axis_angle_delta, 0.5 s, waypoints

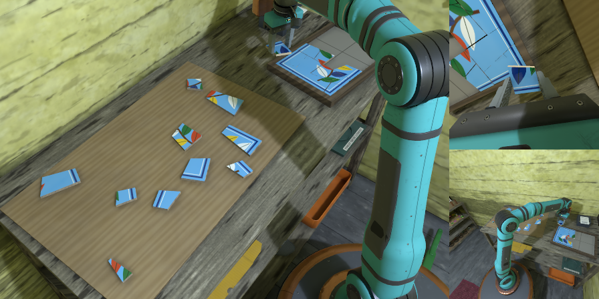R 710 -322 88, 0 1 -100, 26 97 1, 52. Camera 51 563 856, 47 -46 -76, -70 -72 0

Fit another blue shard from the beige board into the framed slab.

position: -2.8 -14.9 -1.8; rotation: -0.02 -0.01 1.00 14.7; gripper: 4.8
